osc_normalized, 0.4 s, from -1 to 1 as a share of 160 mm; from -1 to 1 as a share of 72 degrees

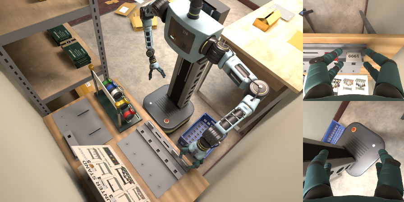R 63 -167 562, 6 61 -79, 63 -64 -45, 112, tips 19 -66 131, 19 66 131, -19 66 131, -19 -66 131. L 484 530 906, 37 1 -93, -2 100 0, 51, tips 19 33 131, 19 -33 131, -19 -33 131, -19 33 131. Base. Camera 860 562 1880, -39 -36 -85, -78 62 9

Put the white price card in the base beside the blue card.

[0.000, 0.000, 0.000, 0.000, 0.000, 0.000, -1.00, 0.000, 0.000, 0.000, 0.000, 0.000, 0.000, 0.000, 0.000, 0.000, 0.000, 0.000, 0.000, 0.005, 0.004, -0.069, 0.000, 0.000, 0.000, 0.09, 0.000, 0.000, 0.000, 0.000, 0.000, 0.000, 0.000, 0.000, 0.000, 0.000, 0.000, 0.000, 0.000, 0.000, 0.000]
